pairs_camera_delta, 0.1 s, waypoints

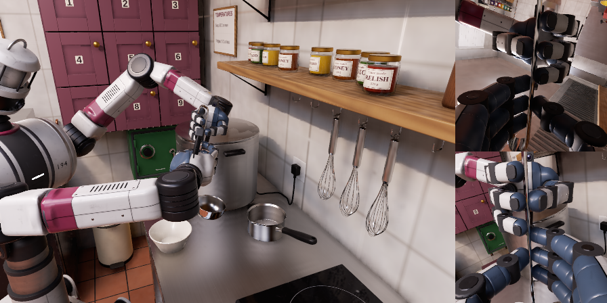R -67 5 759, 8 -31 95, 98 18 -3, 0, tips 0 -9 144, 23 7 147, 0 7 146, -23 6 146. L -55 -51 750, -12 34 -93, 97 22 -4, 0, tips 0 8 145, 23 -7 147, 0 -7 147, -23 -7 147. Camera 675, 0 -93 -37

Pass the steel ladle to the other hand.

R: position x=+0 y=+0 z=+0 rotation rx=+0.0 ry=-0.1 rz=-0.3 grip=+7 thumb thumb_x=+0 thumb_y=-5 thumb_z=-1 index index_x=+0 index_y=+5 index_z=+0 middle middle_x=+0 middle_y=+5 middle_z=+0 ring ring_x=+0 ring_y=+5 ring_z=+0 | L: position x=+0 y=+0 z=+1 grip=+1 thumb thumb_x=+0 thumb_y=-23 thumb_z=-13 index index_x=+0 index_y=+14 index_z=-6 middle middle_x=+0 middle_y=+13 middle_z=-6 ring ring_x=+0 ring_y=+13 ring_z=-6
